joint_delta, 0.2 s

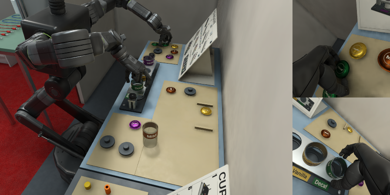R joints 122 28 -112 132 -116 78 -72, 396 -63 95, -1 -2 -100, 100 1 -1, 71, tips 16 4 124, 24 90 126, 7 90 126, -10 42 59, -22 41 53. L joints 115 84 -126 111 48 -76 98, 427 518 1, 0 0 -100, -49 -87 0, 35, tips 15 -13 110, 15 -81 111, 6 -44 74, -10 -40 66, -21 -39 59. Torso joints 225. Base. Camera 630 -805 660, -19 74 -65, 97 25 0

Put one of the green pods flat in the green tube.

R552539539489578502430501t499500500i499499500m499499500r500499504l501499503 L498500498499500503500501t500501500i500500500m500500500r500500500l500500500 B500500500
